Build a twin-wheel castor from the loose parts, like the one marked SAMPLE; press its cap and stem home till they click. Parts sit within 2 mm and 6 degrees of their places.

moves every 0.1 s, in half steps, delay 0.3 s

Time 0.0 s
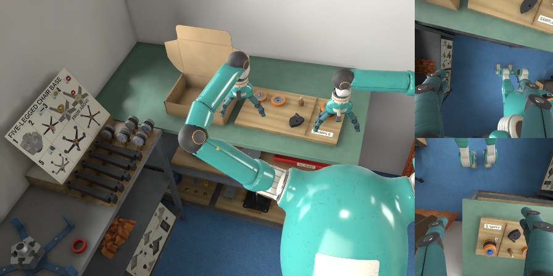C547 R576799520500600499402500520126t500425646i512574647m488574647e647754508 L489778530500600500598500481127t500575645i512426647m488426647e450741469

hold
B502501504
B507502515
B513504530
B519506544
B524508555
B527509565
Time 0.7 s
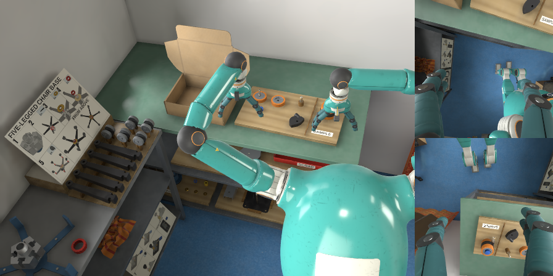C547 R571799523500600499401500516126t500425646i512574647m488574647e643754515 L484778529500600500599501485127t500575645i512426647m488426647e448741467

B529510570
B531511572
B530511571
B528510566
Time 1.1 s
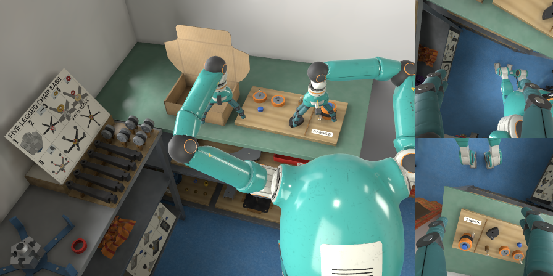C547 R551799535500600499400500497126t500425646i512574647m488574647e623754540 L464778524500600500600500504127t500575645i512426647m488426647e441741457

B525508558
B520507548
B514505535
B508503520
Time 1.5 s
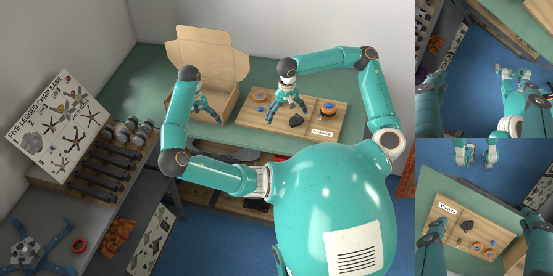C547 R527799544501600499403501477126t500425646i512574647m488574647e597754563 L444778516500600500597500524127t500575645i512426647m488426647e435741445

hold
hold
hold
hold
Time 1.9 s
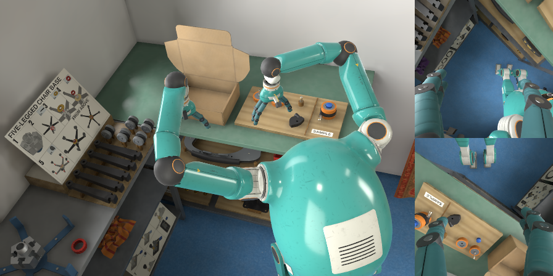C547 R518799545501600499404501470126t500425646i512574647m488574647e587754569 L438778511500600500595500531127t500575645i512426647m488426647e433741440

hold
R497508523502498501500t500506500i500494500m500494500
R496516548506494502500t500512500i500488500m500488500
R493524575507492505500t500511500i500489500m500489500
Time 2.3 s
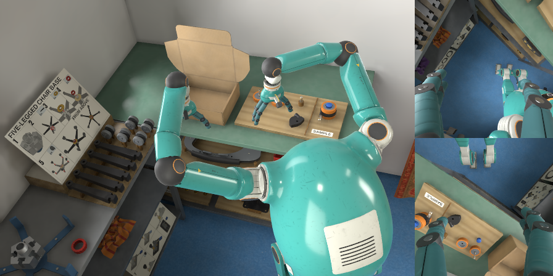C547 R519799545501600499404500471126t500425646i512574647m488574647e588754569 L438778511500600500595500530127t500575645i512426647m488426647e434741440

R490530593509490506500t500509499i500490499m500490499
R489534601509488506500t500507500i500489500m500489500e512528513
R488534603511488505500t500506500i500489500m500489500e513526512
R488532603511488505500t500506500i500495500m500495500e506528511
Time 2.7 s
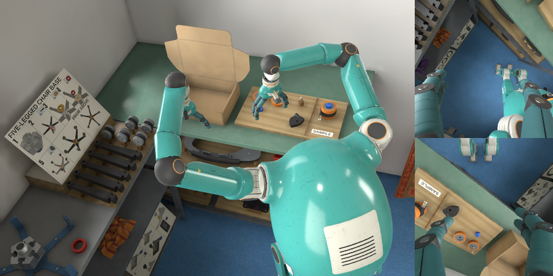C547 R517804560498600504406499465106t500438646i512561647m488561647e590759572 L438778511500600500595500530127t500575645i512426647m488426647e434741440

R488534603510488506500t500507500i500496500m500496500e504528510
R488534603511488505500t500507500i500496500m500496500
R489532601513488505500t500501500i500495500m500495500
R489532601513488505500i500498500m500498500
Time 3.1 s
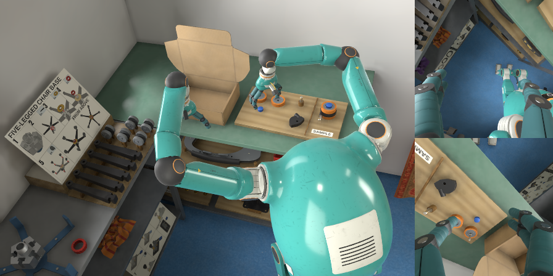C547 R515812583493599510410498457089t500445646i512552647m488552647e591765575 L438778511500600500595500530127t500575645i512426647m488426647e434741440

R489534601511488505500t500502500
R487538601511488505500t500508500i500494500m500494500e481524503
R489542597509490504500t500503500i500500499m500500499
R489544580t500505500i500496500m500496500
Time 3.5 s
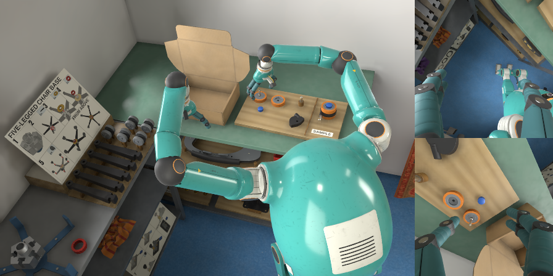C547 R513818602490598516414499450084t500447646i512548647m488548647e590770576 L438778511500600500595500530127t500575645i512426647m488426647e434741440

R493550560504500502500t500498500i500503500m500503500
R493538538
R496526520502500501500
R498512510
